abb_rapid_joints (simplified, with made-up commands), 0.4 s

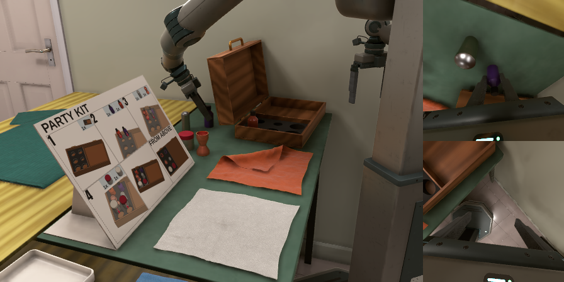R joints 1 27 -23 128 28 -115 38, 372 -239 130, 0 0 -100, 0 -100 0, 128. L joints 51 33 -71 43 102 -70 72, 639 304 47, -13 -48 -87, 97 -25 0, 37. Torso joints 944. Base. Camera -759 732 558, 88 -28 -39, -31 -95 -3
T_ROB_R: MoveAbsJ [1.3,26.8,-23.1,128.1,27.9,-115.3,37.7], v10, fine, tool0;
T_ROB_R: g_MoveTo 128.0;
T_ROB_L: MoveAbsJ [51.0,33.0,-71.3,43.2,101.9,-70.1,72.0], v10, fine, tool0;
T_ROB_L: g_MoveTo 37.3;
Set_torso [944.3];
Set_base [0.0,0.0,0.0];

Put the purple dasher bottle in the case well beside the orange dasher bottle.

T_ROB_R: MoveAbsJ [1.2,26.8,-23.0,128.2,27.8,-115.4,37.7], v10, fine, tool0;
T_ROB_L: MoveAbsJ [54.2,40.5,-73.4,58.1,102.6,-71.2,81.2], v150, fine, tool0;
T_ROB_L: g_MoveTo 26.2;
